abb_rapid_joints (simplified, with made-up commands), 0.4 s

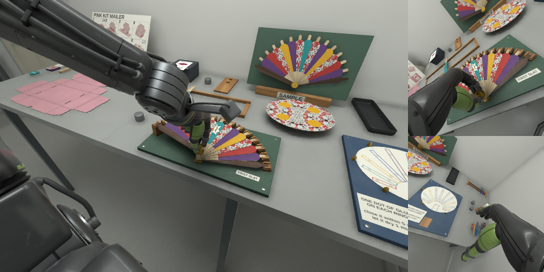R joints 143 63 -97 85 97 -98 22, 439 -386 1163, 0 0 -100, 100 0 0, 96, tips 15 -12 123, 21 106 124, 4 106 125, -13 107 122, -28 104 102. L joints -2 146 9 141 87 -41 90, 365 260 933, -1 0 -100, -96 -27 0, 12, tips 15 -33 124, 24 -59 125, 6 -60 126, -10 -43 56, -22 -42 51. Torso joints 271. Base. Head 35 40. Camera 89 49 1251, 63 44 -64, 58 -82 0
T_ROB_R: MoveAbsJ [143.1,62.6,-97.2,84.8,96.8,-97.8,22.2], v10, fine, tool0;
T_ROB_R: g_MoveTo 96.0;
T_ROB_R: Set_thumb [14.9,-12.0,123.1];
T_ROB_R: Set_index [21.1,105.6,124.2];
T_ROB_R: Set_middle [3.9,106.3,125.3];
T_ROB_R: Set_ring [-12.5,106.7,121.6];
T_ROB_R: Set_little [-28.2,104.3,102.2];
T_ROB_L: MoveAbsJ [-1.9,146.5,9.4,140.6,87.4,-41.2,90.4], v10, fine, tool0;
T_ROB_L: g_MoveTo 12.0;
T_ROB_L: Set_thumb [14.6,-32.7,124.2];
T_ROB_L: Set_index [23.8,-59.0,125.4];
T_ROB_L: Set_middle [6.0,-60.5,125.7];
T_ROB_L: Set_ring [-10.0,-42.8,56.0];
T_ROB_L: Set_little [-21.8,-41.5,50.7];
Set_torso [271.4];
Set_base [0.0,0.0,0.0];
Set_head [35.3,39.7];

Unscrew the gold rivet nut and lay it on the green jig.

T_ROB_R: MoveAbsJ [143.1,62.7,-97.2,84.9,96.8,-97.8,22.3], v10, fine, tool0;
T_ROB_L: MoveAbsJ [-23.0,146.8,34.9,131.5,100.4,-81.3,134.0], v300, fine, tool0;
T_ROB_L: g_MoveTo 0.0;
T_ROB_L: Set_thumb [16.6,-47.8,120.2];
T_ROB_L: Set_index [22.0,-51.0,123.4];
T_ROB_L: Set_middle [6.0,-52.6,122.7];
T_ROB_L: Set_ring [-10.1,-43.0,55.8];
T_ROB_L: Set_little [-21.4,-41.5,50.7];
